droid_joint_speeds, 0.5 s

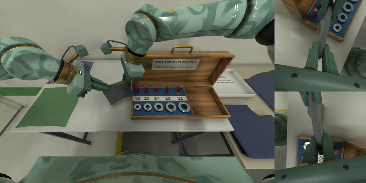R joints 115 16 -99 106 -93 75 -43, 401 52 186, -4 33 -94, 95 31 6, 12. L joints 98 67 -85 140 -108 64 -16, 378 131 186, 23 -58 -78, -95 -30 -6, 10. Torso joints 312. Base. Head 0 54. Camera 149 0 478, 58 0 -81, 0 -100 0

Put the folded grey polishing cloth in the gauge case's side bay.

[0.12, 0.50, 0.01, 0.51, -0.08, 0.00, 0.19, 0.92, 0.08, -0.51, 0.05, 0.00, -0.26, 0.13, 0.36, 0.94, 0.000, 0.000, 0.000, 0.000, 0.00, 0.00]
